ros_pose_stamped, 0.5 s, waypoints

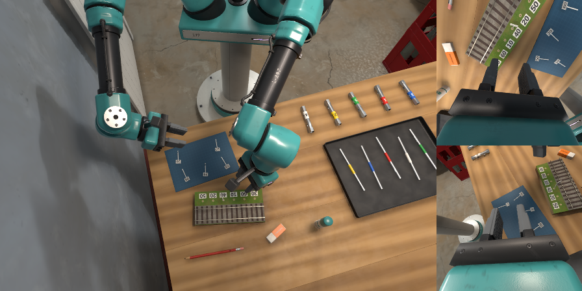R 733 -90 144, -7 87 -49, 100 9 0, 30. L 829 113 114, 21 -29 -93, -82 -57 0, 40. Camera 1029 90 860, -37 -9 -93, -13 99 -4
right_pose: {position: {x: 0.7327, y: -0.0899, z: 0.1435}, orientation: {x: -0.582, y: -0.637, z: -0.342, w: 0.372}}
right_gripper: {position: 0.0298}
left_pose: {position: {x: 0.8288, y: 0.1128, z: 0.1142}, orientation: {x: 0.872, y: -0.455, z: 0.161, w: 0.082}}
left_gripper: {position: 0.0400}

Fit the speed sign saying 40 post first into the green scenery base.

right_pose: {position: {x: 0.7326, y: -0.0898, z: 0.1435}, orientation: {x: -0.583, y: -0.636, z: -0.342, w: 0.372}}
left_pose: {position: {x: 0.8271, y: 0.1155, z: 0.1182}, orientation: {x: 0.872, y: -0.456, z: 0.160, w: 0.082}}
